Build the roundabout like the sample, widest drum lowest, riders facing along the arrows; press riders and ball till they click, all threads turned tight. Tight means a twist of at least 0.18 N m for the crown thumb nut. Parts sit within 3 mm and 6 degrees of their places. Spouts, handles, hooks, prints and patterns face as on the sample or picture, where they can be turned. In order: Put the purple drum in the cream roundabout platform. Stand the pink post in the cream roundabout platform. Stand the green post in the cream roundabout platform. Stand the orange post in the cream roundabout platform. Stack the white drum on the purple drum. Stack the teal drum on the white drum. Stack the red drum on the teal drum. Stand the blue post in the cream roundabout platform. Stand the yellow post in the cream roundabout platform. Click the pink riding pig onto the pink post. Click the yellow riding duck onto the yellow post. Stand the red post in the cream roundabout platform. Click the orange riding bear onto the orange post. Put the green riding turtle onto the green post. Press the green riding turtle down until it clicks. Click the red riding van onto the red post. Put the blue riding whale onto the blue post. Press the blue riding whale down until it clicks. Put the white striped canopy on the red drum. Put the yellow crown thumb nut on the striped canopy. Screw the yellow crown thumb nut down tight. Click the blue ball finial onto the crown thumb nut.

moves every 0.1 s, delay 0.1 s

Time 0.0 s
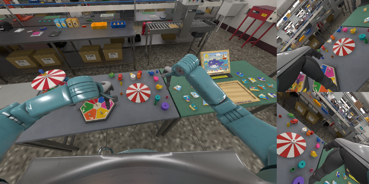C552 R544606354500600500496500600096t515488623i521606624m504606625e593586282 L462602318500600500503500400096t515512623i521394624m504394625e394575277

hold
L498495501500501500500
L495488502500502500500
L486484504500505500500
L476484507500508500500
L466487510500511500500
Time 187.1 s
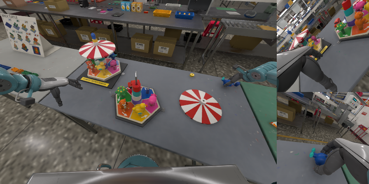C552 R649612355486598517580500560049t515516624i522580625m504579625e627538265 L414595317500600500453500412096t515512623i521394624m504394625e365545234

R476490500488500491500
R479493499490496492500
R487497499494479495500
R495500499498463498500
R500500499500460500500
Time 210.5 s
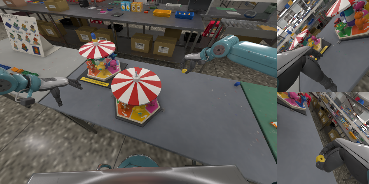C552 R571593364500600500461500592022t516529624i521566625m503565625e617539280 L414595317500600500453500412096t515512623i521394624m504394625e365545234

R456473476500487501500
R456474476499487501500t500516496
R456474475499487500500
R456474475500488500500
R456474475500488500500e488487511
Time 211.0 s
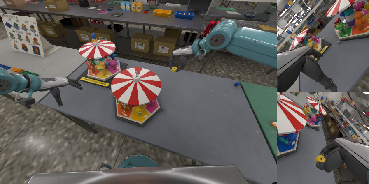C552 R548579351500600500440500580022t515529624i521566625m503565625e615534282 L414595317500600500453500412096t515512623i521394624m504394625e365545234

R457475476499488500500e486485512
R456475476499488500500e481486515
R456474475500487501500e479486515
R456474475500487501500
R456475475499487500500
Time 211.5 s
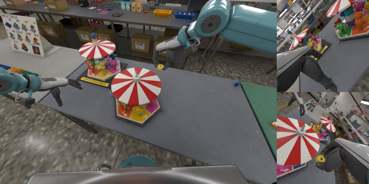C552 R524565337500600500423500564022t514529624i521566625m503565625e606526289 L414595317500600500453500412096t515512623i521394624m504394625e365545234

R457476476499488500500
R459481477500489500500
R464487480500490501500e475488510
R474498486500493501500t502516495e483495507
R485506492500495501500
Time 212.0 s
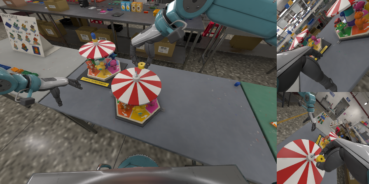C552 R501554325500600500411500546022t514529624i521566625m503565625e592519297 L414595317500600500453500412096t515512623i521394624m504394625e365545234

R494507496
hold
hold
hold
hold
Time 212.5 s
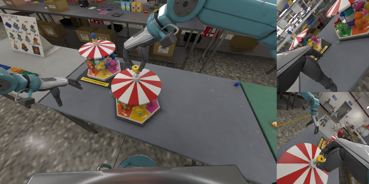C552 R497556322500600500409500542022t515529624i521566625m503565625e589520298 L414595317500600500453500412096t515512623i521394624m504394625e365545234

R501502499
R501504498
R501505499
R500506500
R500506500
R500505500
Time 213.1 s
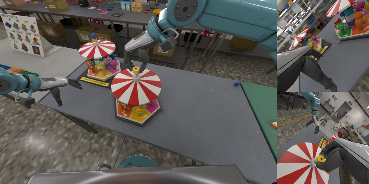C552 R498558322499600500409500542022t515529624i521566625m503565625e590521298 L414595317500600500453500412096t515512623i521394624m504394625e365545234

R500505500
R500506500
R500506500
R500505500
R500505500
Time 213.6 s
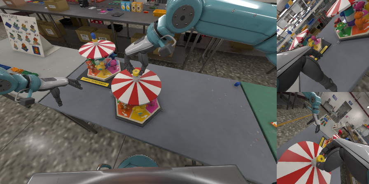C552 R498561322500600500409500542022t515529624i521566625m503565625e590523298 L414595317500600500453500412096t515512623i521394624m504394625e365545234

R500506500
R500505500t503516495i499487496
hold
hold
R500500500499512500500
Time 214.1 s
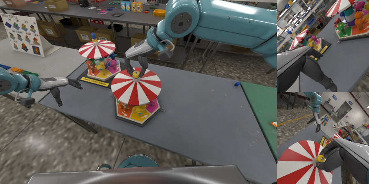C552 R498563322499600500409499542022t515529624i521566625m503565625e591524298 L414595317500600500453500412096t515512623i521394624m504394625e365545234

R500500500499525499500
R499501499500537499500t502515496i500488497m501496499
R499501499500546500500t502514496e478476502
R499501500500552500500
R499501500500554500500
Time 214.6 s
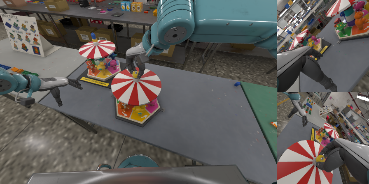C552 R497563322500600499441500581022t515529624i522566625m504565625e585517299 L414595317500600500453500412096t515512623i521394624m504394625e365545234

R499501500500555500500e450481504
R499501500500556500500
R499501500500556499500e446483497
R499501500500555499500e447472487
R499500500500544499500e458477486
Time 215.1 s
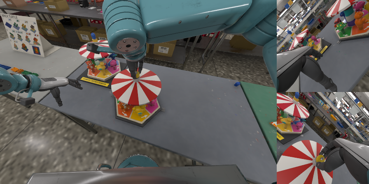C552 R497563322499600500538500592022t515528624i522565625m504565625e561507300 L414595317500600500453500412096t515512623i521394624m504394625e365545234

R500500500500529500500
R500501500500514500500e490507502
R500501500500505500500
hold
hold
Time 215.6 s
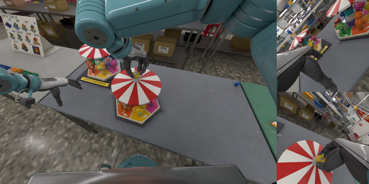C552 R497563323500600501576500564022t515528624i522565625m504565625e548503297 L414595317500600500453500412096t515512623i521394624m504394625e365545234

Rt504514496m500497499
Rt503512497i499491497
R499500500499498500500t501505499i499496499m500499500
R499500500499494500500t499500500i500501500m500501500e504493497
R500500500500478500500t499499500m500501500e515485494
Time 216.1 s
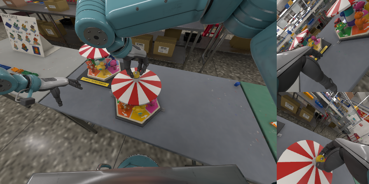C552 R497563322500600500575500566023t515528624i521566625m504565625e549503297 L414595317500600500453500412096t515512623i521394624m504394625e365545234

R501500500500458500500t500498500i500501500m500502500
R501499500500447500500t500498500i500502500m500502500
R501499500500445500500t500496500i500504500m500504500
R501499500500445500500t500495500i500504500m500504500
R501499500499444500500t500496500
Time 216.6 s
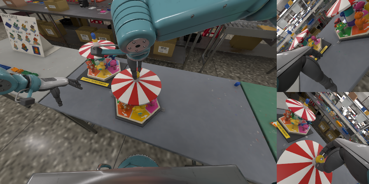C552 R497563322500600500502500600031t515524624i522570625m504569625e566501296 L414595317501600500453500412096t515512623i521394624m504394625e365545234

R501500500499446500500t500498500m500502500e548523498
R500500500500448500500
R500500501500451501500
R500500501500453501500
R500500501500453500500
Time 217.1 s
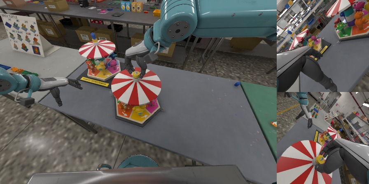C552 R497563322500600500419500558036t515521624i522572625m504572625e588513296 L414595317500600500453500412096t515512623i521394624m504394625e365545234

R500500501500451500500e493538512
R500500500500449500500
R501501500500447500500
R500500500501445500500
R499501500501444500500
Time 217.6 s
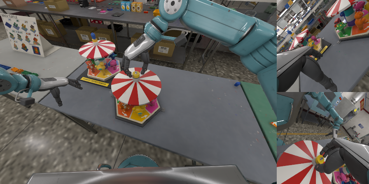C552 R498562322500600500405500469036t515521624i522572625m504572625e583530302 L414595317500600500453500412096t515512623i521394624m504394625e365545234

R499501500500444499500e446496508
R500501500500444499500
R500500500501445499500e442483499
R500500499501454499500e453477495
R500499500502466499500e466475493
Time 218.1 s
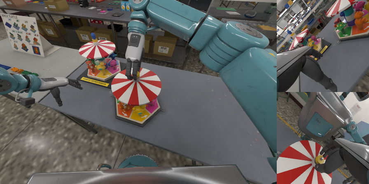C552 R497563322499600499477499403036t515521624i522572625m504572625e556529305 L414595317500600500453500412096t515512623i521394624m504394625e365545234

R501499501501481499500
hold
R500500501501499500500
R500500500
hold
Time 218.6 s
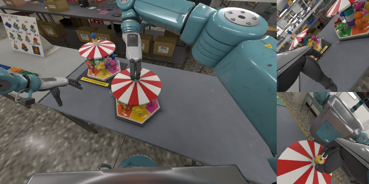C552 R497563322499600500501500400036t515521624i522572625m504572625e546523303 L414595317500600500453500412096t515512623i521394624m504394625e365545234

R500500500500502499500t500503500i499497500m500497500
R500500500500508500500t500509500i499491500m500492500
R500501500500517500500t500512500i500488500m500488500
R501501500500533500500t500511500i500488500m500488500e536498503
R500500500500548500500t501503499i500498499m500502500
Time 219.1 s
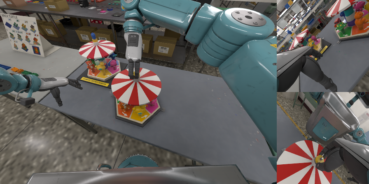C552 R497563322500600500482500402023t514526625i521565626m504564626e550523304 L414595317500600500453500412096t515512623i521394624m504394625e365545234

R501501501500555500500t503509497i499495497m500503498e558494498
R501501501500556501500t504516495i499492496m501500498
R500500500500556501500t503514495m501497498e554484486
R500500500500555501500t503515496i499487497m500494499
R499500500500553501500
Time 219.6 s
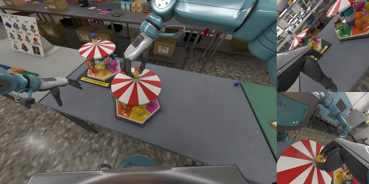C552 R497563323501600501407501463022t514528624i522566625m504565625e578518301 L414595317500600500453500412096t515512623i521394624m504394625e365545234

R499500500500550501500e519462478
R500500500500546501500m500497499
R500500500500542501500e489446473
R499500500499541501500
R499500500499541500500e458442465
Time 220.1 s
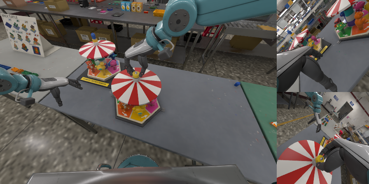C552 R497563322500600500412500547022t514528624i521565626m504564625e585497289 L414595317500600500453500412096t515512623i521394624m504394625e365545234

R500500500500540500500
R500500500500542500500e459470476
R500500500500548500500e470493495
R500500501500553501500e474507511
R500500501500556501500e473517521
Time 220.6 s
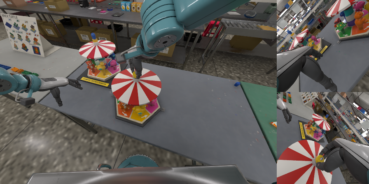C552 R497563322500600500473500596022t514528624i522565626m504564625e565477276 L414595317500600500453500412096t515512623i521394624m504394625e365545234

R500500500500557500500e470525527
R500500500500556500500e468531527
R500500500500552500500e470532524
R500500500500539500500t504516496e478527518
R500500500500524500500e487518511
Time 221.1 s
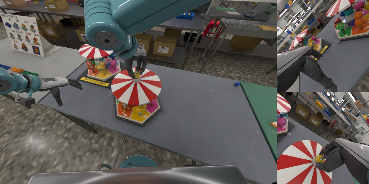C552 R497563322500600500566500575022t514528624i521565626m504564625e550490289 L414595317500600500453500412096t515512623i521394624m504394625e365545234

R500500500500511500500
R500500500
hold
hold
R500500500499497500500t503511497i499491497m501498499e504503503
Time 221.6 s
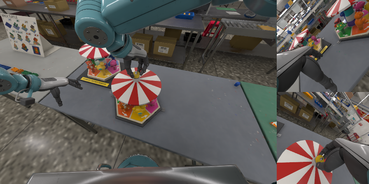C552 R497563322500600500576500565022t515528624i521565626m504564625e546494291 L414595317500600500453500412096t515512623i521394624m504394625e365545234

R500500500500492500500t501503500i500498500m500499500e509505505
R500500500500474500500t500499500i500501500m500501500
R500500500500455500500t499499500i500501500m500502500
R500500500500446500500t499498500i500502500m500503500
R500501500500445500500t499498500i500502500m500503500
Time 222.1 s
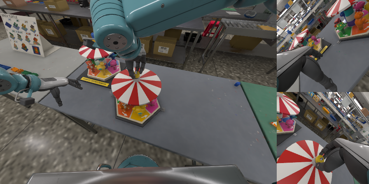C552 R497563322500600500538500593026t515525625i521567626m504566625e556495293 L414595317501600500453500412096t515512623i521394624m504394625e365545234

R500500500499445500500t500494500i500507500m500506500
R501500500499445500500t500496500i500505499
R501500500500446500500i500503499e547522499
R500500500500448500500
R500500500500452500500t501500500
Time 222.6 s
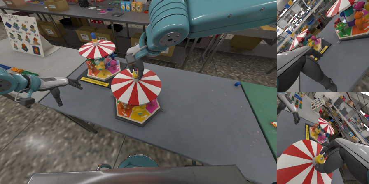C552 R497563322501600500441500581036t514521625i522573625m504572625e582504295 L414595317500600500453500412096t515512623i521394624m504394625e365545234

R500501501499455501500i500499500
R500500501499454500500e506540511
R500500501500452500500e495547515
R500501501500449500500
R500501500500447500500
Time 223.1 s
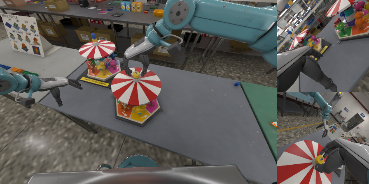C552 R497563322500600499400500506036t515521625i522572625m504572625e589523299 L414595317500600500453500412096t515512623i521394624m504394625e365545234

R500500499501445500500
R500500500501444500500
R500501500500443500500e446497508
R499501500501443499500
R499499500501446499500e442484498
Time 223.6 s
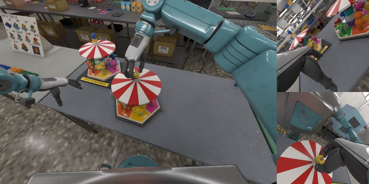C552 R498563322499600499443499418036t515521625i522572625m504572625e567531305 L414595317500600500453500412096t515512623i521394624m504394625e365545234

R500500500501456499500e454481495
R501499501501468499500e467478493
R501499501501482499500
hold
hold
